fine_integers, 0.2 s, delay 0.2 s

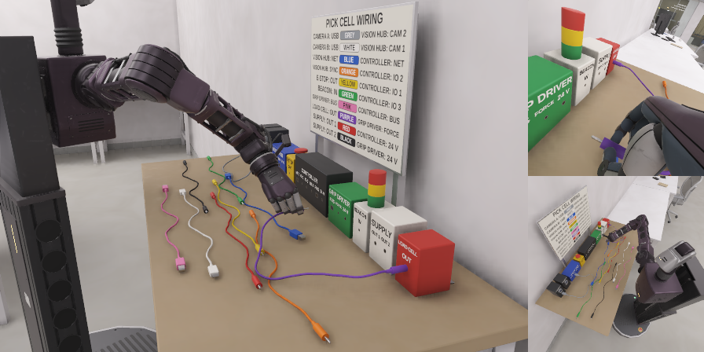R 281 -597 52, 37 -17 -91, -42 -91 0, 3, tips 17 25 91, 16 44 93, 6 38 52, -8 34 48, -18 34 44. Base. Camera -356 -1210 417, 63 72 -30, 75 -67 -2
28113,-59744,5207,29182,-6432,6181,275,1663,2535,9101,1573,4356,9255,558,3785,5249,-826,3425,4788,-1780,3362,4369,0,0,0

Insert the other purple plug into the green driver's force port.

29884,-60737,4477,29243,-6436,5992,0,1627,3633,8528,1899,3086,8406,558,3787,5242,-834,3440,4755,-1742,3365,4373,-6,-3,1
